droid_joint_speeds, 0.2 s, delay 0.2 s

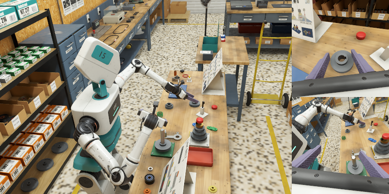R joints 62 33 -26 108 -66 88 -3, 383 -31 316, -15 86 -48, 93 -4 -37, 128. L joints -57 106 27 92 -151 32 92, 577 610 52, 71 38 -60, 48 -88 0, 72. Torso joints 361. Base. Camera 676 -1270 1203, -22 83 -51, 97 22 -7

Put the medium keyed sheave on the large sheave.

[0.00, 0.00, 0.00, 0.01, 0.00, 0.00, 0.00, 0.00, -0.17, 0.03, 0.07, -0.02, -0.16, -0.01, 0.19, 0.43, 0.000, 0.000, 0.000, 0.00]
